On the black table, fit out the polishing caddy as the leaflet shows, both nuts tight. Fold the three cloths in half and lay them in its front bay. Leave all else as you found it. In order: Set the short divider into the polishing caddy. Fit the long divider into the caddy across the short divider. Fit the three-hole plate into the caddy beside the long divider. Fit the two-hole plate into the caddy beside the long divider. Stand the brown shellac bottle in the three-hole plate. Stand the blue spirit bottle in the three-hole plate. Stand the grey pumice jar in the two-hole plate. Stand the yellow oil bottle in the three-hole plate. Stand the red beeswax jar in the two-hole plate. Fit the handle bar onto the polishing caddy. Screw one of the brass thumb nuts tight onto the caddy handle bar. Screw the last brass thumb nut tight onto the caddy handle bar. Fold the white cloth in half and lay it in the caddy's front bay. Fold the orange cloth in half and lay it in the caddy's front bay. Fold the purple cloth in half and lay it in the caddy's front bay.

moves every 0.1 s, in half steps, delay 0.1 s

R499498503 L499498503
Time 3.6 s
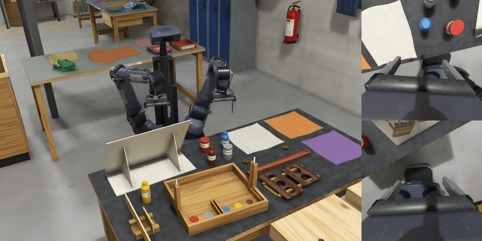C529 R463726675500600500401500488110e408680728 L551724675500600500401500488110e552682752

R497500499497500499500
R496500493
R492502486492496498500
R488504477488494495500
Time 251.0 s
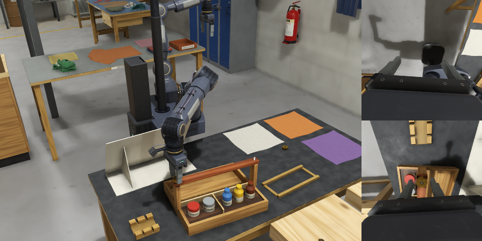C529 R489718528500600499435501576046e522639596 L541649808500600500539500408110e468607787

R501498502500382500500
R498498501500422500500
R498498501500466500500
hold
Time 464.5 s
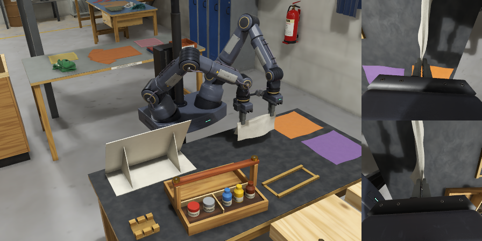C529 R572727645501600497542497409003e503629629 L615727664501600498458502591004e589613715

R453496421493504497500 L454496415495504499500
R454496418493504497500 L455496413495504499500
R453494416495504499500 L453494414493504497500
R452494419495504499500 L454494415493504497500
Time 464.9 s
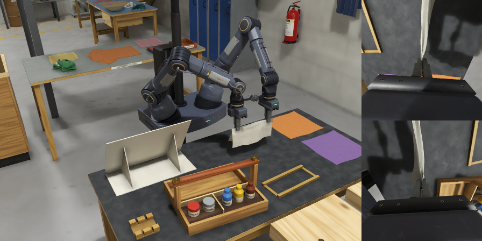C529 R564726630503600493540493409003e495627625 L607726648502600495460506592004e589615707

R453494421496504498500 L455494417495504499500
R452496419493504497500 L456496414495504499500
R454496418493504497500 L455496413493504497500
R454496423495504499500 L455494417493502497500
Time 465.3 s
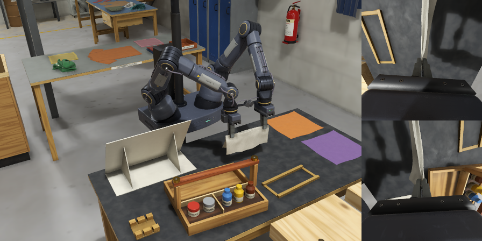C529 R553725610504599489537488408003e483625621 L596725628503599490464510593004e586619693

R452494424495504499500 L452494419495502499500
R446496425495502499500 L447496422495502499500
R440498426493502497500 L442498425493502497500
R435500429e447504485 L437500428493500497500
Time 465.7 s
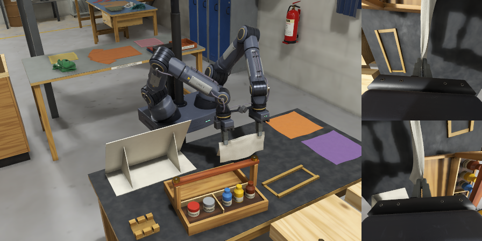C529 R543725594505599486535485408003e474625618 L586724611505599487465514593004e581622682

R436500431495500499500 L437500433495500499500e459518447
R434500432495500499500 L434500432495500499500
R435500434495500499500 L435500434495500499500
R437500433495500499500 L435500434495500499500
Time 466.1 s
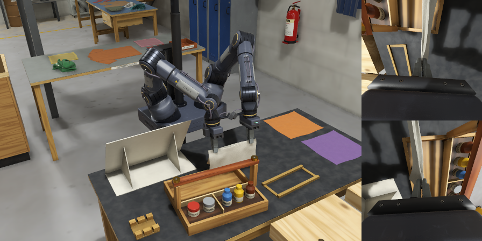C529 R529725579507598483535481408003e463625616 L572725596506598483465518592004e572626671

R437500433493500497500 L437500433493500497500
R436500431493500497500 L436500431493500497500
R435500434495500499500 L436500436495500499500
R443498439495500499500 L441498440495500499500
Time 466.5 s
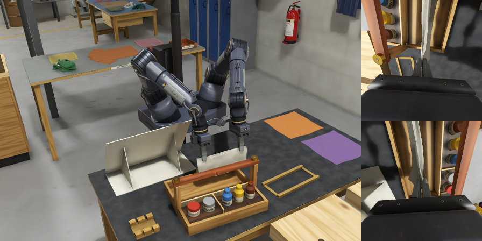C529 R517725566508597479534478409003e457626615 L560725583508598480466521591004e565631664

R448498445495500499500 L448500445495500499500
R457498456 L457500456
R465500465497500499500 L465500465496500500500
R478498478 L478498478
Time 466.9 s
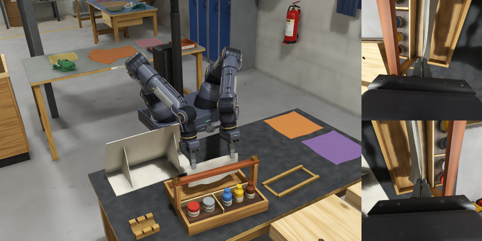C529 R505725553509597476534475410003e450628614 L548725570509597477466524591004e556640655

R488498488 L488498488497500499500
R495498496 L495496496
L497498499
R499498503
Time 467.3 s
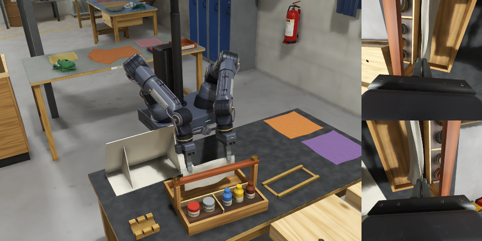C529 R502726550510597476534474410003e449629613 L545725567509597476466526590004e554642654

hold
L502498503
hold
hold
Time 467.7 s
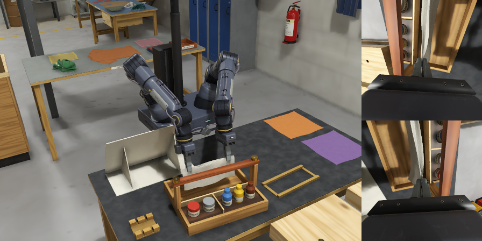C529 R502726550510597476534474410003e449629613 L545725567509597476466526590004e554642654

hold
hold
hold
R502498503 L503498505
hold
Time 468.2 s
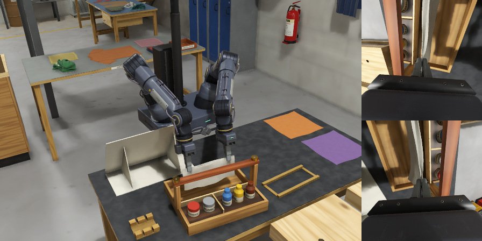C529 R502726550510597476534474410003e449629613 L545725567509597476466526590004e554642654

hold
hold
hold
hold
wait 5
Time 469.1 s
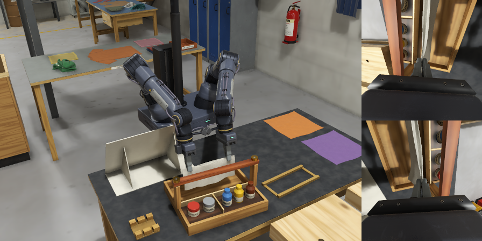C529 R502726550510597476534474410003e449629613 L546725567509597476466526590004e555642654

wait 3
R503500501497500499500 L503500501497500499500
R503502498495500499500 L505504497496500498500
R507508491492502498500 L507508491493500497500
R508512486489502497500 L508514486489502497500
R510516482488500495500 L511518484485502495500
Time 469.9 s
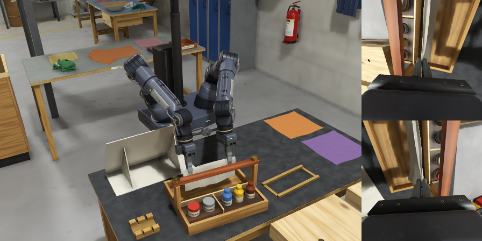C529 R503727549511595472533470411003e451629613 L547727565510596473466529589004e554642654

R512518481485500495500 L514520480484500493500
R513518478483500494500 L513520478484500493500
R511520479484500493500 L513520478485500495500
R510518482488500495500 L510520482488500495500
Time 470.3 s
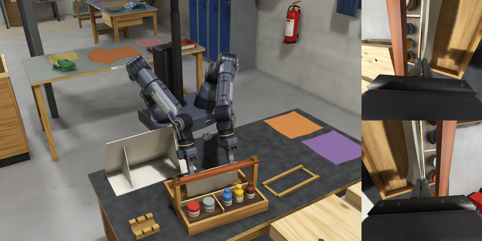C529 R505731545514592463532461414003e453630612 L549731561514592464468539586004e553643653

R510518485492500498500 L509520483491500496500
R508518486495500499500 L508518486
R506520487495500499500 L507520489496500500500
R504516491495500499500 L505518492496500500500
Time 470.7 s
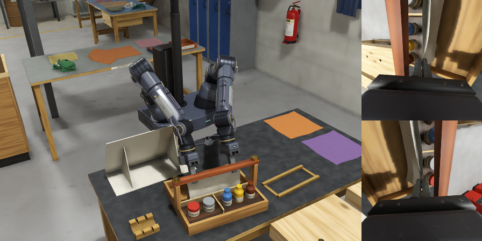C529 R507735541516589458531455416003e456633609 L551736557516589458469545584004e552647651

R503514498 L503516498
R499510505 L500508504499500498500
R495506512 L497506511
R494504517503502501500 L494504517501500502500
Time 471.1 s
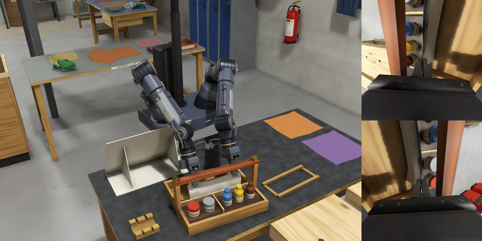C529 R508739540516588456531453417003e458634608 L551739556516589456469547583004e551649650

R494504517e492504498 L495504519503500501500
R496504516503500501500e492504498 L497504518503500501500
R494504517 L495504519503500501500
R495502519503500501500 L495502519503500501500
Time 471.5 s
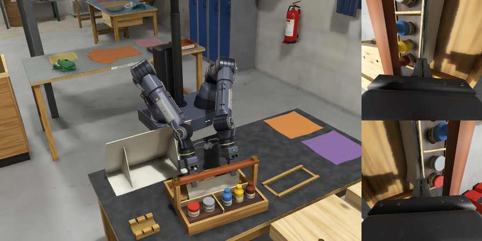C529 R506740542516589458531455416003e457634608 L550741559516589458469545584004e551648650

R495502519504500502500 L495504519503500501500
R495504519504500502500 L494504517504500502500
R495504519504500502500 L495502519505500501500
R494502517505500501500 L495502519505500501500
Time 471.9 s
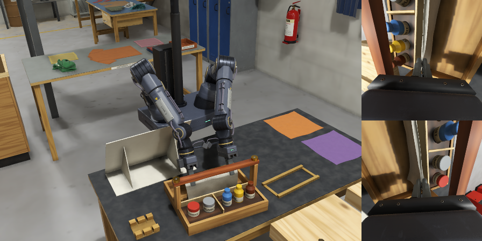C529 R505741546515590460531457415003e457633609 L549742562515590460469543585004e551646651

R494502517505500501500 L492502518504500502500
R493502520504500502500 L492504518504500502500
R495504519504500502500 L495504519505500501500
R496502516504500502500 L497502518505500501500
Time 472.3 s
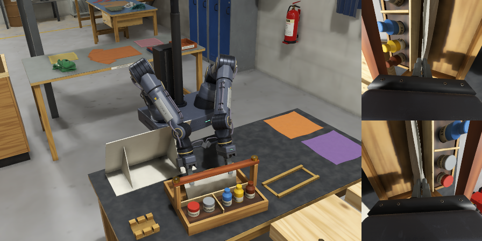C529 R504743550513592463532461414003e456633609 L547743566514592464468539586004e551645652

R497502514504500502500 L497502514504500502500
R495500512503500501500 L497500511
L498500508
L500498504500500500500
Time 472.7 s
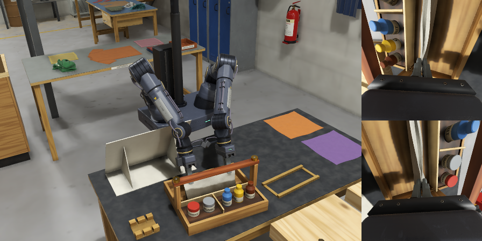C529 R503743552513593466532464413003e455632610 L547743568512593466468536587004e552644652

hold
L502498503
R500498504
hold
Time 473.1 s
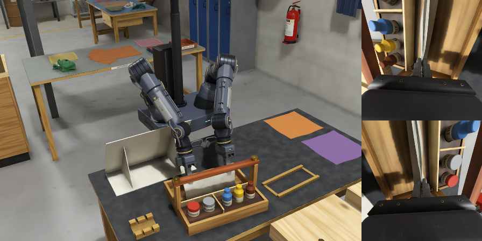C529 R503743552513593466532464413003e455632610 L546743568512593466468536587004e552644652

hold
hold
R500500504 L500498504
R497500507501500502500 L500500507502500499500
R495502512503500501500 L498502513503500501500
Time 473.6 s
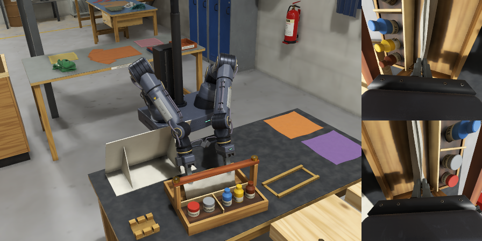C529 R503744552512593466533464413003e455632610 L546744569513593466468536588004e552644652

R493502516503500501500 L496502516
R493504520504500502500 L494504522504500502500
R493504523504500502500 L493504523505500501500
R493506523505500501500 L494506525505498501500
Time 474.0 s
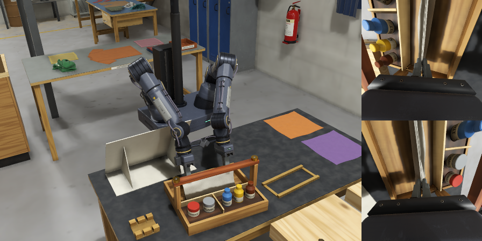C529 R501744555512594468533466412003e454632610 L545744572511594469467533588004e552643653

R490508522505500501500 L493508523
R492510521504500502500 L493512523503500501500
R492514521 L494514522505500501500
R494518522503500501500 L494516522
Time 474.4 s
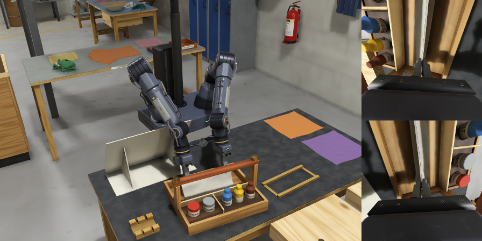C529 R500747559511595472534470411003e454632610 L543747576511595471467531589004e551642653

R493518520504500502500 L496518521503500501500
R492518518504500502500 L495520519503500501500
R494520517 L497520518503500501500
R497520514 L497520514
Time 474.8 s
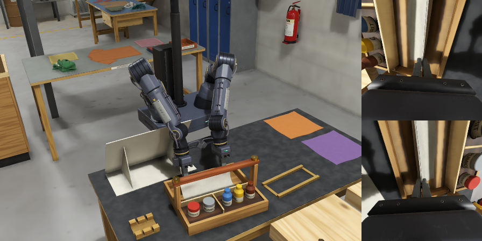C529 R498752564510596474534472410003e455633609 L542752580510596474466528590004e551643653

R497520511 L497522511
R498520508 L499522510
R498522508 L500520507
R500518507 L500518507
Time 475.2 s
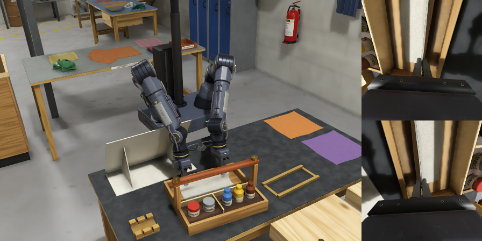C529 R498756565510596474534472410003e458634608 L542756581510596474466528590004e550645652

R497516507 L500516507
R499510505 L500510504
R499506505 L500506504
hold
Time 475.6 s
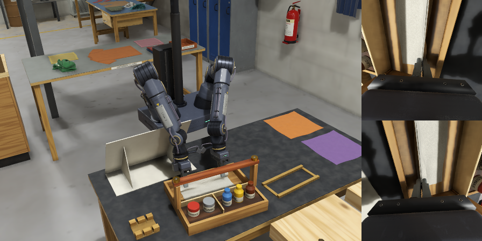C529 R497759566510596474534472410003e460636607 L541759582510596474466528590004e549647651

R501500502
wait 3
L501500502
R500498500 L503500501
R502500499 L503502501
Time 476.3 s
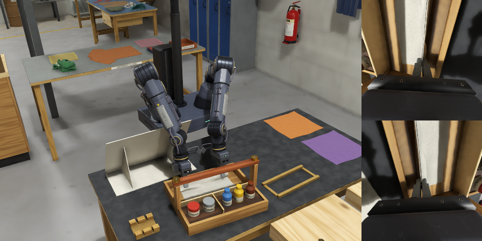C529 R498760566510596474534472410003e460636607 L541759582510596474466528590004e549647651

R501502497500502500500 L503502498
R502504496 L504504495
R502504496 L504504495498500501500
R502502496498500501500 L503504498
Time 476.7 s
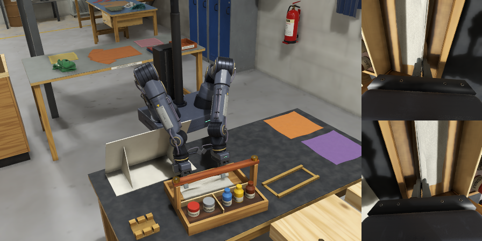C529 R498760565510596474533472410003e460637606 L542760581510596474466528590004e549648650

R502502496 L503504498
L503502498499500498500
R500500500
hold
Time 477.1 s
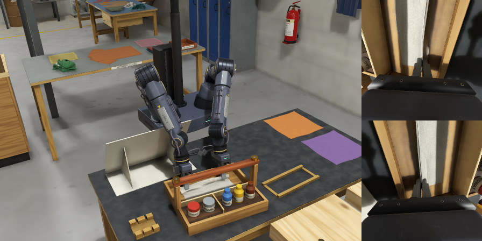C529 R498761564510596474533472410003e461637605 L542761580510596473466528590004e550649650

hold
hold
L501500502
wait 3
R500498500500500500521 L502500503500500500520
hold
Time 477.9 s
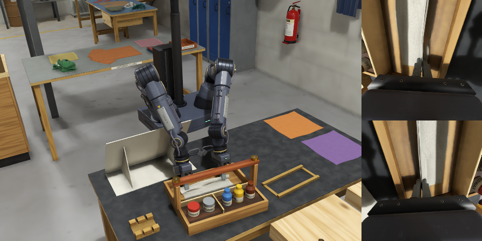C529 R498761564510596474533472410003e461638605 L542761580510596473466529590004e549649650

R499500503
hold
hold
hold
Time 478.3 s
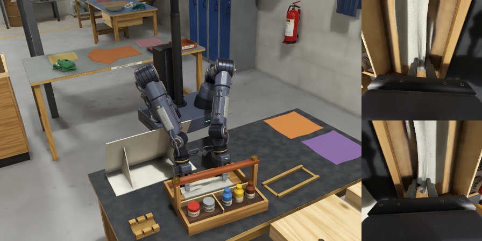C529 R498761563510596474533472410024e461638605 L543761580510596473466529590024e550649650

hold
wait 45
R499494503 L499494503
R500490504 L499490505
R500484507 L498484508
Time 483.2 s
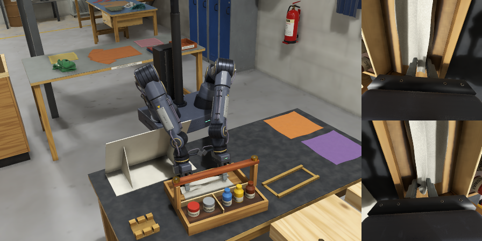C529 R498761563510596474533472410024e461638605 L542761580510596473466529590024e549649650

R497478511501500502500 L499478510503500501500
R495472512503500501500 L497470511
R495466512503500501500 L497464514504500502500
R495458515507500503500 L495456515507502503500
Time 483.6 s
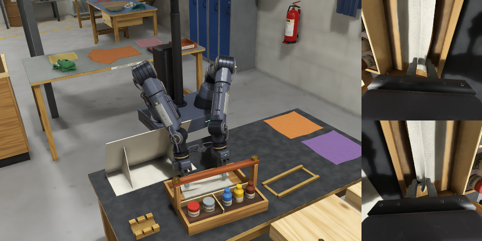C529 R497755565509596475533473410024e457634608 L541755582509596475466527590024e551644652

R496452516509500504500 L496452516509502504500
R496452516511500503500 L495452515509500504500
R497458514509500504500 L497458514509500504500
R499470510507500503500 L499470510507500503500
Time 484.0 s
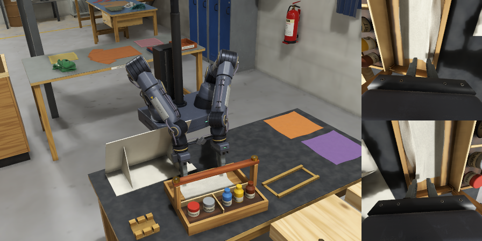C529 R496746568507598482534480408024e451630612 L540746585507598481466520592024e554640655

R500480507 L500480507
R500490504 L499492505
R499494503 L499496505502500499500
hold
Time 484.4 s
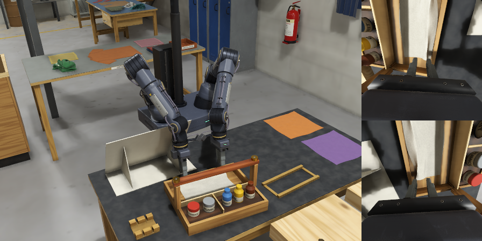C529 R496743569506598483534482408024e450629613 L540743585506598483466518592024e555639656

L501498502
hold
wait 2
R505498504500500500526 L509496507500500500527
R510496508501500502500 L519496512
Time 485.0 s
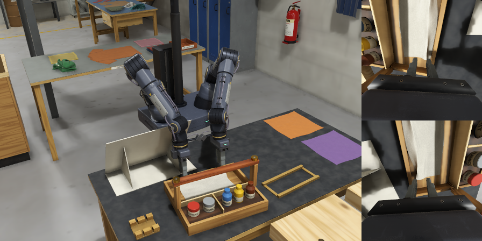C529 R496743569506598483534482408024e450629613 L540743585506598484466518592024e555639656

R520492514503500501500 L532492518501498502500
R533488520503498501500 L545488525502498503500
R549484527503498501500 L558486531504500502500
R562482533504500502500 L571484537504500502500
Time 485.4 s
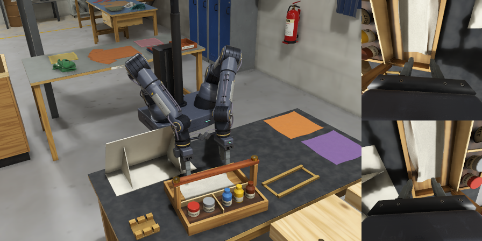C529 R500742571506599485535483408050e452629613 L546742588505599484465516592050e559636658

R571480537507500503500e534504494 L579482544505498501500
R574480538507498503500 L583480546505498501500
R577478540505498501500 L585478545505500501500
R584478543505500501500 L586478547507500503500
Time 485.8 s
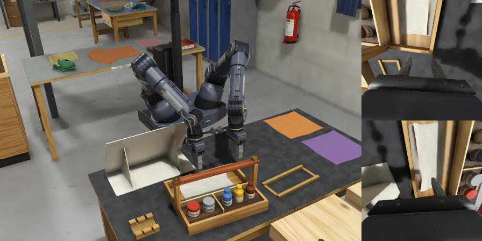C529 R514738578504599489536488407050e459629613 L562738596504599488464513592051e570632665

R582478544505500501500 L581480547507498503500
R579480546505498501500 L579482546505498501500
R576482550505498501500 L575484551505500501500
R572486555505500501500 L570486556505500501500
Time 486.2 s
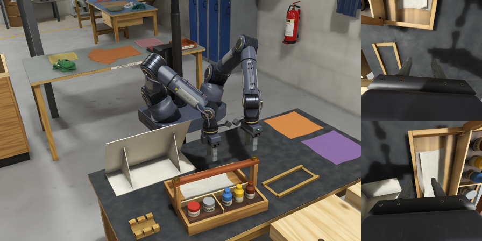C529 R531734587503600493537492407050e470629613 L580734605502600492463508593051e581629673

R566490561504500502500 L566490563505498501500
R561494564503498501500 L561494568
R559498572 L557498576
R554500575500498500500 L553500578500498500500
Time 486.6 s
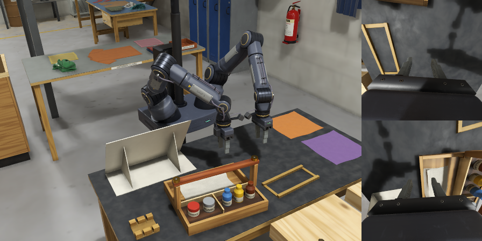C529 R547732600502600496537496407050e483630615 L596732620501600495463505593051e589625686

R551502579501498502500 L551502582503498501500
R549502578e548510514 L550502580503498501500
R550504577502498499500e549510515 L548502581
R551504579e552510520 L549502583500498500500
